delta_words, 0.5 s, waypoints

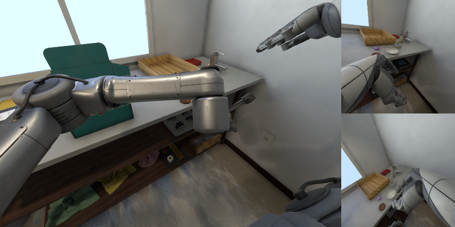R 245 82 392, -63 64 43, 56 0 83, 12, tips 15 30 134, 16 71 135, 7 47 80, -11 44 72. L 207 327 377, 67 72 18, 26 0 -97, 47, tips 11 -7 134, 16 -95 136, 7 -47 80, -11 -43 71. Base. Head -22 38. Camera 392, 0 62 78, 100 0 0

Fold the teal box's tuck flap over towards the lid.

R left 11 down 50 away 27 tipnear 1 ccw 15 tipleft 2 open 1t501500500i500499500m500500500r500500500 L left 93 up 58 near 7 tipaway 1 ccw 2 tipright 1 close 19t503487500i500517500m500500500r500500500 B500500500
